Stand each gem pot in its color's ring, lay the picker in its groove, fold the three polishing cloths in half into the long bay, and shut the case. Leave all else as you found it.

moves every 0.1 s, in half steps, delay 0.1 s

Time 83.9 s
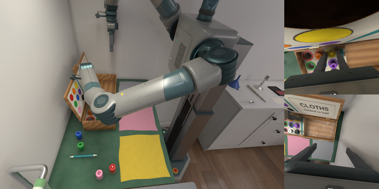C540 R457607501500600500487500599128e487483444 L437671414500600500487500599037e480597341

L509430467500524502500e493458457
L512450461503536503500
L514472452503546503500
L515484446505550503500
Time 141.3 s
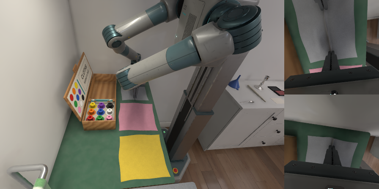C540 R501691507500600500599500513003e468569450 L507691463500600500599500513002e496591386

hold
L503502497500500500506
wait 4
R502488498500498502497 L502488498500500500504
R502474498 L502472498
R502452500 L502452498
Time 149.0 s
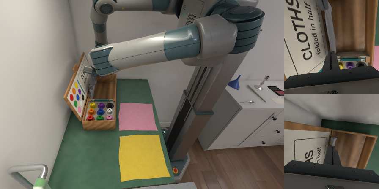C540 R424659484473596497595527513002e461525439 L429659440473596496595528513002e476562369

hold
hold
hold
hold
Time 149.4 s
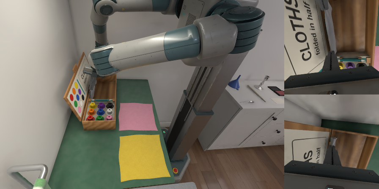C540 R424659484473596497595528513002e461526439 L429660440472596497595528513002e476562369

R502498500
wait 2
R504506499 L504504499
R508512498 L506512499
R512520499 L512520499
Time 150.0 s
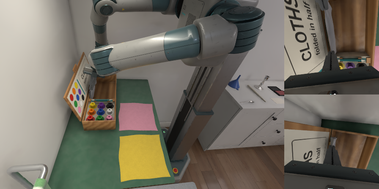C540 R424660484473596497595528513002e461526439 L429660440472596497595528513002e476562369

R519524502 L518524500
R525524503e499526506 L525524503
R531522504 L531524502
R535520503 L533522503
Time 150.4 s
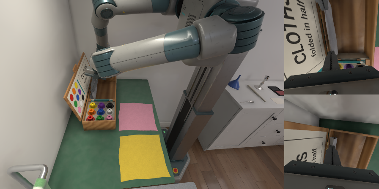C540 R426664484473596496595528513002e462529439 L432664440472596497595528513002e477565369

R535520503 L535520503
R535520503 L535520503
R535520503 L535520503
R535520503 L535520503
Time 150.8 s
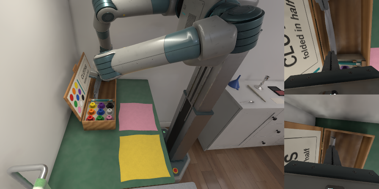C540 R431667485473596496595528513002e462533438 L437667441472596497595528512002e479567369

R535520503 L535520503
R535520503 L535520503
R533520503 L535522503
R533522503 L533522501
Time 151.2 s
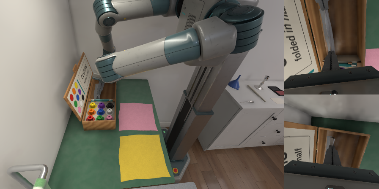C540 R436670486473596497595528513002e463537437 L442671442472596497595528513002e480570369

R533524503 L531522502
R531524504 L531524504
R531524502 L531524504e508514509
R531524502 L531524504
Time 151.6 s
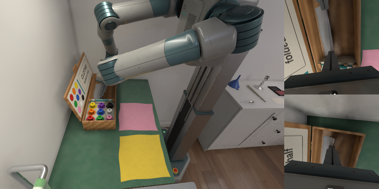C540 R441674486473596497595528513002e464542436 L446674442472596497595528513002e482573370

R531524502 L531524502
R531526502 L531526502
R531526502 L531526502
R529526502e504528507 L529528502
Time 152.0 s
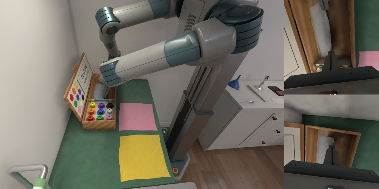C540 R445678487473596497595528513002e466547436 L451679443472596497595528512002e483575370

R527528502 L529528502
R527528502 L527528502
R525528503 L525528503
R523524501 L521524502
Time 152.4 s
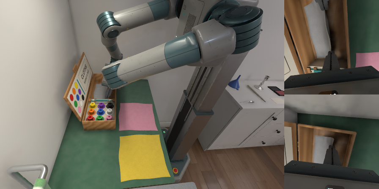C540 R449683487473596496595528513002e467551436 L455683444472596497595528512002e485579371

R516518501 L516518501
R510510500
L508504498
hold
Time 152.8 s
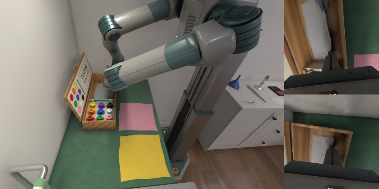C540 R451686487473596497595528513002e468555437 L457686444472596497595528513002e486581372

hold
hold
R504498499500500500514 L502498498500500500514
hold
hold
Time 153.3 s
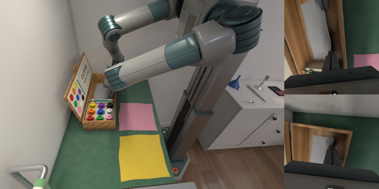C540 R451686488473596497595528513007e468555437 L457686444472596497595528513002e487581372

hold
L502498500
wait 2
R506480501 L506482501
R510462500 L512464499
R516438501 L516438501e479468486
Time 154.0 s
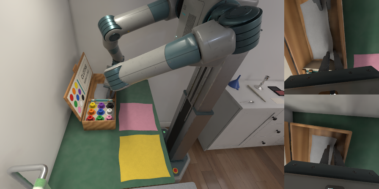C540 R452686488473596496595528513016e468555437 L457686444473596497595528513016e487581372

R521422502 L523422501e474458483
R523412503500500498500 L523410503500500498500
R524408505501500496500 L524406507501500496500
R524406509e488426492 L524406507501500494500
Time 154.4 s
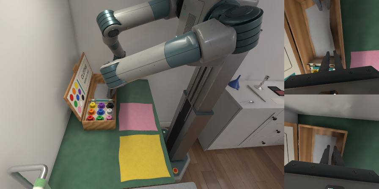C540 R454676488473596497595528513016e467548434 L460676444472596497595528512016e483576369

R531410510501500494500 L529410510500500492500
R546424517502500489500 L546424515499500488500
R566440521501500484500 L566440521501500484500
R584456527502500479500 L584458527502500481500
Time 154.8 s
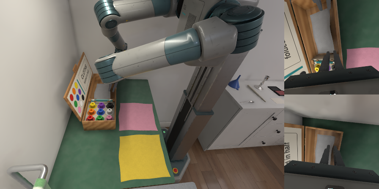C540 R458662490475597497596525513016e466537432 L464662446476597497596524513016e480569368

R592468529502500479500 L592468529502500479500e501500516
R596474531502500479500 L596474531502500479500e504504518
R594478529502500479500 L594478529502500479500e505506522
R581482524502500481500 L581482526503500483500
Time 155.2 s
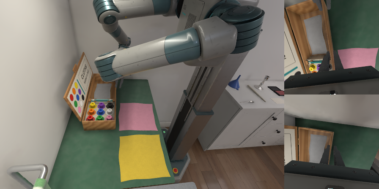C540 R471657494485599498598515513016e464534434 L476657450486599498598514513016e479569370

R563486519503500485500 L561486520501500485500
R539490510 L539490510
hold
hold
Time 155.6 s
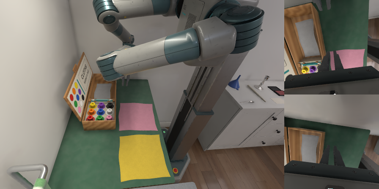C540 R481654498494600499599506513016e464534435 L487654454494600499599506513016e480570372

hold
hold
R491498498500500498500e494484511 L508498478502500500530
R477500497499500496500 L511498455
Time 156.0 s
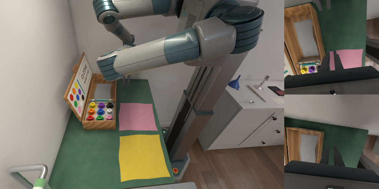C540 R482654498495600500599505513016e464534435 L488654454495600499599505513016e480570373

R460500494498500492500 L516498423502500498500
R447502491498500490500 L522498401501500496500
R441502490498500490500 L525498386
R437502491498500490500 L526498380499500494500
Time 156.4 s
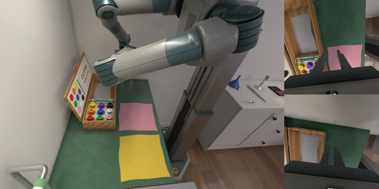C540 R476655497499600499599501513016e462530437 L490654443496600500599504513046e480570364

R437502491500500490500 L526498380e504488385
R437502491500500490500 L528498380499500494500e508486384
R437506491499500488500 L529500379e514486383
R437510491497500488500 L531502379e522490381
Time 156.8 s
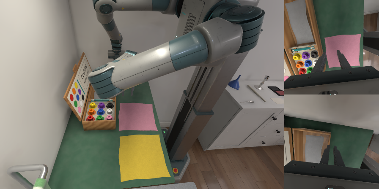C540 R466655496504600498599496513016e461525440 L494654425498600500599502513046e481569346

R435518491497500486500 L532504381e528490384
R435524491497498486500 L534508382500500498500e533490385
R437528491497498484500 L537512384e537490388
R439532491497498484500 L537514386e542488389
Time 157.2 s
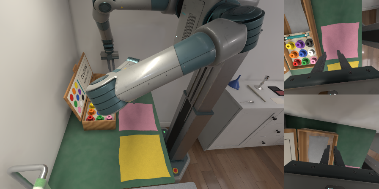C540 R456658494512599497598489514016e459524444 L498655407499600500599501513046e485568328

R441540492497500484500 L537518388
R445552493497500486500 L536522392
R452574494e508602517 L535530407
R458588495e514612516 L533536425
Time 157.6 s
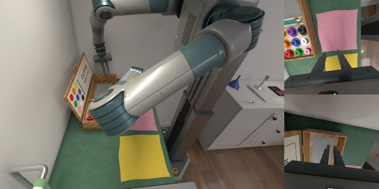C540 R447665493521598495597480514016e459532447 L504658390500600500599500513046e492567312

R471586496 L528534447
R481570496 L519528465
R489544498 L512516481
hold
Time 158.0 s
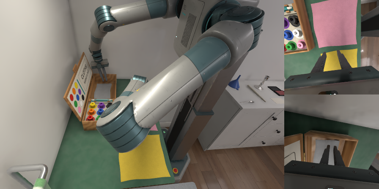C540 R442677492522597495597479514016e461547449 L507663382500600500599500513046e498568303

hold
hold
hold
hold
hold
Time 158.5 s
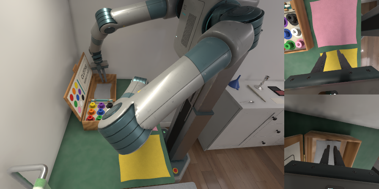C540 R441679492522598495597479514016e461550450 L508664381500600500599500513046e499568302

R500498502
R501498504 L501500504
hold
hold
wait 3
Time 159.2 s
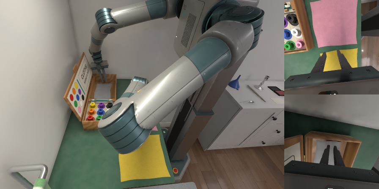C540 R441679492521598495597479514016e461550450 L508664381500600500599500513046e499569302

Re508520490
Re518536478
Re527552466
Re533560462
Re536566466
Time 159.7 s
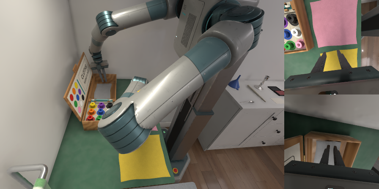C540 R441679492522597495597479514016e463553447 L508664381500600500599500513046e499569302

Re538566467
Re539568473
Re540568477
Re539568483
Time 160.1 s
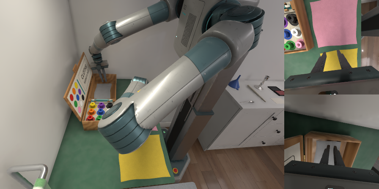C540 R441679492522597495597479514016e469563442 L508664381500600500599500513046e499569302

Re542568487
Re538564494
hold
hold
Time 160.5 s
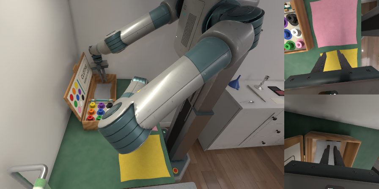C540 R441679492522597495597479514016e475573439 L508664381500600500599500513046e499569302

hold
hold
hold
R503514505497500497500
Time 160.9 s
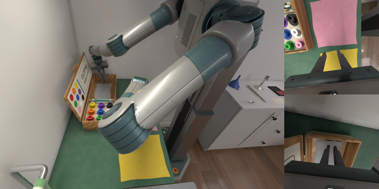C540 R441679492522597495597479514016e477575438 L508664381500600500599500513046e499569302

R504526509496500493500
R504526511
hold
R501506504
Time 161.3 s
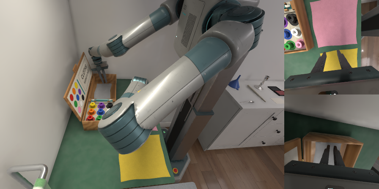C540 R441683493525597493596476515016e476577442 L508664381500600500599500513046e499569302

hold
hold
hold
R502498502e503508505
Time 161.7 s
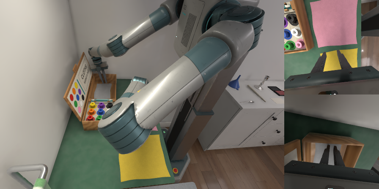C540 R441683493525597493596476515016e476578443 L508664381500600500599500513046e499569302

Re515526505
Re528544506
Re539560508
Re544566513
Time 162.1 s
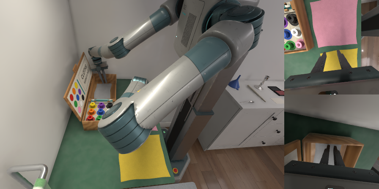C540 R441683494525597493596476515016e478580443 L508664381500600500599500513046e499568302

Re547568519
Re546566525
Re545564529
R502500500e544562536
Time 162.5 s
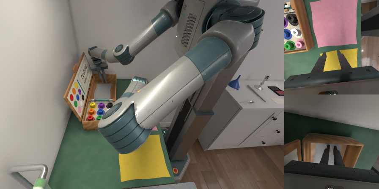C540 R441683494525597494596476515016e485590445 L508664381500600500599500513046e499569302

Re543560540
Re543558546
Re541554549
Re540550553
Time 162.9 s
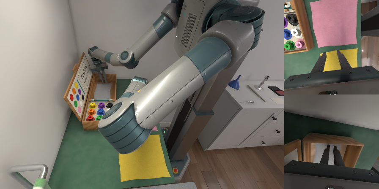C540 R441683493525597494596476515016e492600450 L508664381500600500599500513046e499569302

Re537546558
Re536544562
Re534540564
Re531536569
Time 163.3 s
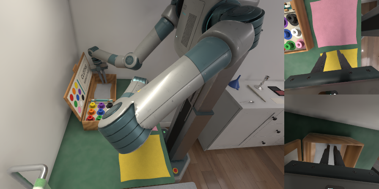C540 R441683493525597494596476515016e499607457 L508664381500600500599500513046e499568302

Re528532572
Re526528574
Re522524575
Re516516564
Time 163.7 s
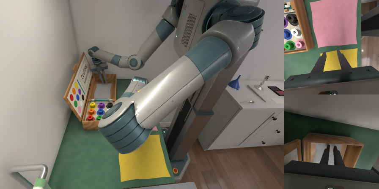C540 R441683493525597494596476515016e504613467 L508664381500600500599500513046e499568302

hold
hold
hold
hold
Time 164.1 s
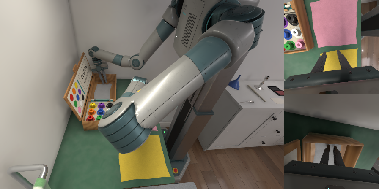C540 R441683494525597493596476515016e507615475 L508664381500600500599500513046e499568302

hold
R502484500500500508530
R502468498502500518500 L505500503
R502448498504502530500
R503434495504502540500 L507502505
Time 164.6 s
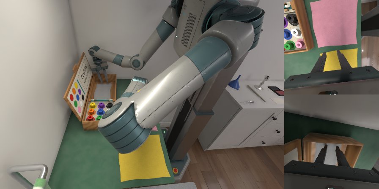C540 R441682493522597493597479515047e508616474 L508664381500600500599500513046e499569302

R505424495506502546500 L507504505
R507422492506502548500 L508504507
R517426486505502544500 L506506507
R530434475504502540500 L506506509
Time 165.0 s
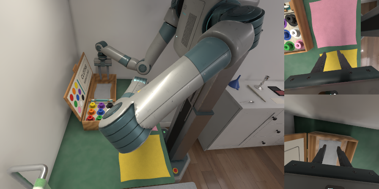C540 R441671493500600496599501513046e520622469 L509665382500600500599500513046e499569303

R552452458502502528500e598526469 L506506509
R574468443500500520500e608526479 L508506509
R588482432501500512500e616526496 L510506510
R595490427500500508500e619522501 L510506510
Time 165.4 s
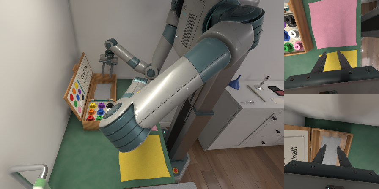C540 R447663488482598498598518513046e535626463 L509666383500600500599500513046e499571304

R596494424499500506500e619516513 L511508512
R596496422497500505500e617510510 L511508512
R598502422e608506518 L511508514
R597506420498500498500e598502510 L509508514
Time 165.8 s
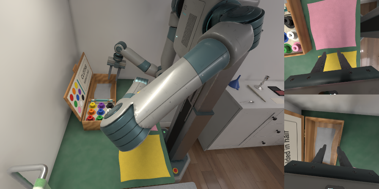C540 R462662477478597498597523513046e554629464 L511667385500600500599500513046e499573306

R597512420498500492500e586500519 L509508514
R597516418500500490500e575496505 L509508512
R595518418499498488500e567494508 L509508512
R595520418499498486500e562494505 L509508514
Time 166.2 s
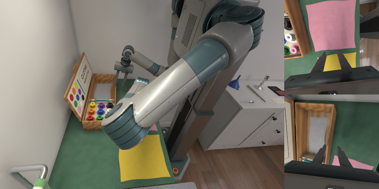C540 R476663464479598498597521512046e569629466 L512669387500600500599500513046e499575308

R595520420501500485500e559492500 L509508514
R597520420501500485500e556490502 L509510514
R597520420501500485500e553490499 L509510512
R596524422501500485500e548490504 L509512512
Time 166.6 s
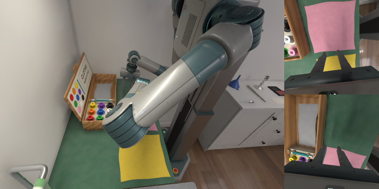C540 R491666452486599499598514513046e579628466 L513670389500600500599500513046e499577310

R593540429501500484500e547490500 L512522516
R589552438501500484500e538492506 L514534519
R574556454501500484500e530494506 L512538520
R555546470499500488500 L512534516
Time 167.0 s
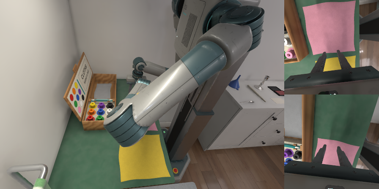C540 R505672441494600500599506513046e587626467 L514673391500600500599500513046e499579312

R534530485
R517516492499500496500 L505510505
hold
hold
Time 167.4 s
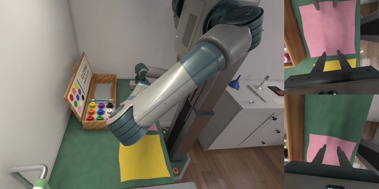C540 R512678437499600500599501513046e590625468 L515677393500600500599500513046e500582315

hold
hold
R500510502 L502510502
R500520502 L502522502500502500500
R502536502500502500500 L502536502
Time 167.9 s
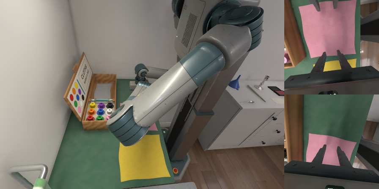C540 R512679437500600500599500513046e590625467 L516678393500600500599500513046e500583315

R502546502500504500500 L500546502500504500500
R502552502 L502552502500504500500
R500552502500506500500 L502554502500504500500
R502546502 L502546502500504500500
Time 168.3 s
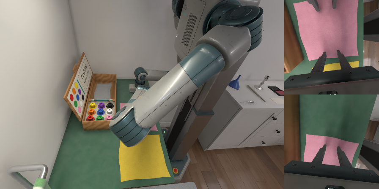C540 R512686437500600500599500511046e590625468 L516685393500600500599500511046e502585316

R502534502 L500534502
R502520502 L502522500e501504506
hold
hold
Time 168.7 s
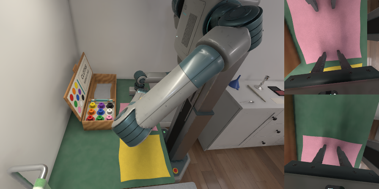C540 R512690437500600500600500510046e591625467 L516691393500600500600500510046e503588317

L502504500500500500497
L502504500500500500490
hold
L502504500500500500509
